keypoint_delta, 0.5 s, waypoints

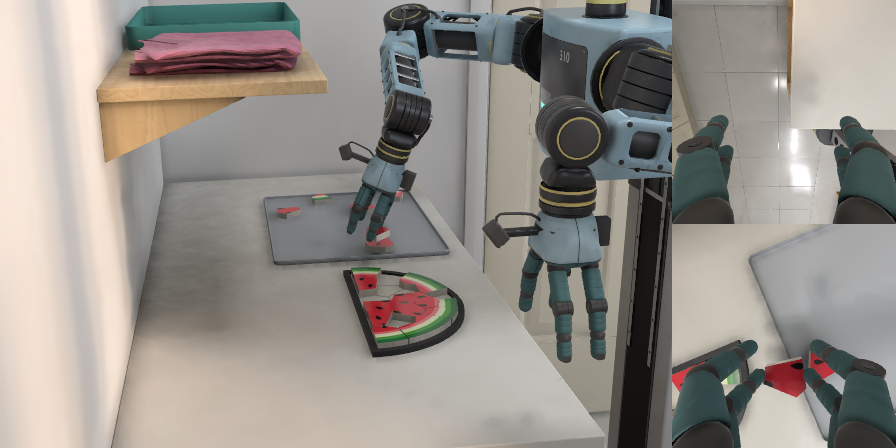R 44 529 1573, -32 94 10, 26 -1 96, 53, tips 19 -35 131, 19 35 131, -19 29 133, -19 -29 133. L 244 440 945, 0 100 0, -12 0 99, 112, tips 19 66 131, 19 -66 131, -19 -66 131, -19 66 131. Base. Camera 602, -1 32 95, 100 2 0

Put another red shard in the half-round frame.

R512505362497500497503501505t500499500i500500500m500485497r500515497 L500500500500500499500500499 B500500500
